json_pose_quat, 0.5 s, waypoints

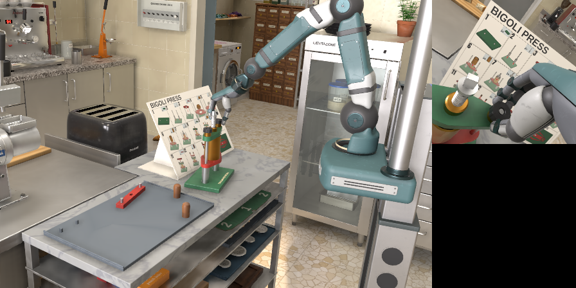R 540 -71 213, 4 11 -99, 94 -34 0, 20, tips 10 28 124, 25 62 125, 5 64 125. Base. Camera 110 1444 670, 26 -91 -33, -95 -29 6
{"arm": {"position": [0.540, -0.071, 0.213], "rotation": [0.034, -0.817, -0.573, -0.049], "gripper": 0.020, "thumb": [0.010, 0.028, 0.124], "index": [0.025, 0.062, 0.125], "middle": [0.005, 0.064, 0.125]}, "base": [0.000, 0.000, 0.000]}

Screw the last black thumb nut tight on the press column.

{"arm": {"position": [0.538, -0.073, 0.212], "rotation": [0.076, -0.879, -0.445, -0.156], "gripper": 0.005, "thumb": [0.023, 0.059, 0.112], "index": [0.021, 0.046, 0.119], "middle": [0.005, 0.049, 0.119]}}
